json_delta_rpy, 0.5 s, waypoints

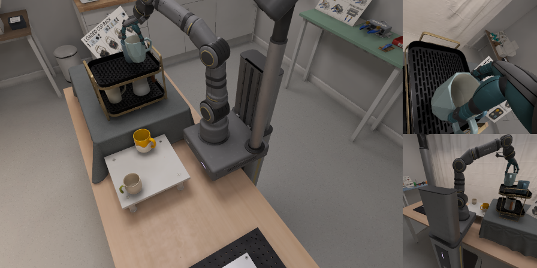R 261 -330 567, 0 0 -100, 67 -74 0, 72, tips 13 -4 105, 19 81 106, 3 81 105. Base. Camera 496 692 1095, -32 -59 -74, -88 48 -1

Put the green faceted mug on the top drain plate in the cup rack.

{"arm": {"position": {"x": 1.0, "y": 1.8, "z": -36.0}, "rotation": {"roll": -0.2, "pitch": 0.1, "yaw": -0.1}, "grip": 0.71, "thumb": {"thumb_x": 1.9, "thumb_y": 38.1, "thumb_z": -1.0}, "index": {"index_x": -1.7, "index_y": -25.9, "index_z": 0.7}, "middle": {"middle_x": 0.7, "middle_y": -18.8, "middle_z": -2.2}}, "base": {"forward": 0.2, "left": -0.8, "turn_left": 0.0}}
